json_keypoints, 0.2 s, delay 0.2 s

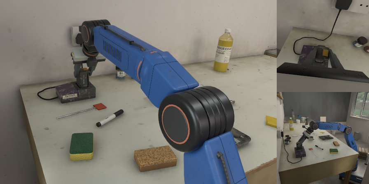R 997 -712 100, 46 -45 -76, -70 -71 0, 51. Camera 516 187 466, 22 -89 -41, -96 -27 6
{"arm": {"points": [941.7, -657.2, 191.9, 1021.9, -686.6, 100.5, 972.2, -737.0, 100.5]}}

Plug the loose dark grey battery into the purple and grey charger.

{"arm": {"points": [941.8, -657.1, 182.3, 1018.3, -690.0, 90.8, 975.8, -733.0, 90.7]}}
